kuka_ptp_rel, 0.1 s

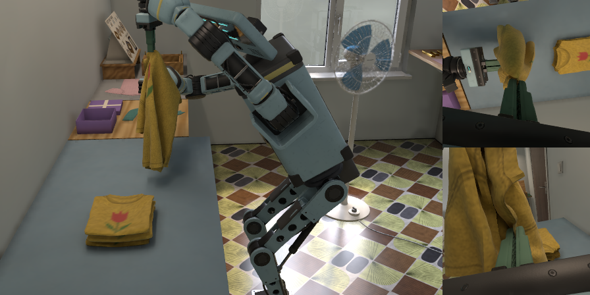R joints 96 31 -57 104 122 -34 -46, 510 50 320, 3 100 0, 100 -3 5, 2. L joints 167 6 -100 51 -51 116 -150, 497 73 490, 0 2 -100, 33 94 2, 2. Torso joints 360. Base. Camera 349 1770 853, -5 -92 -40, -100 5 0

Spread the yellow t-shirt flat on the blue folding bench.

R: PTP_REL {A1 0.87, A2 0.59, A3 -0.30, A4 0.14, A5 -0.21, A6 -0.65, A7 1.01}
R: GRIP(3.0)
L: PTP_REL {A1 -0.12, A2 0.43, A3 0.16, A4 0.55, A5 0.20, A6 -0.45, A7 0.37}
L: GRIP(1.7)
